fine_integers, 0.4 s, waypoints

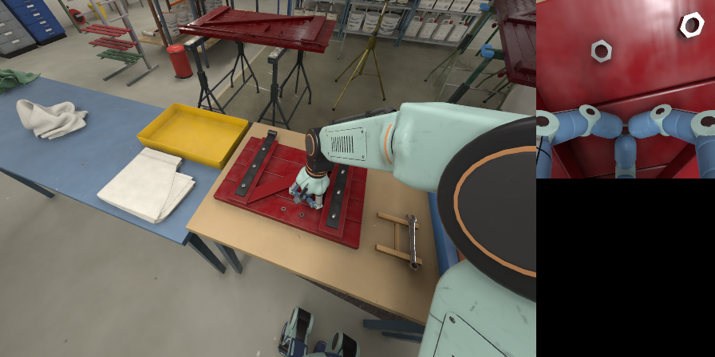R 382 277 23, -2 0 -100, 61 79 -1, 8, tips 0 -12 132, 10 6 132, -10 6 132. Base. Camera 40 244 582, 52 27 -81, 46 -89 0
38163,27681,2272,-10082,-29605,88,771,0,-1193,13176,1022,562,13195,-1040,593,13199,0,0,0

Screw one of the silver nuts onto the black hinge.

38245,27716,2726,-10082,-29605,88,0,0,-487,12747,86,-3,12417,-18,30,12413,-44,-17,1
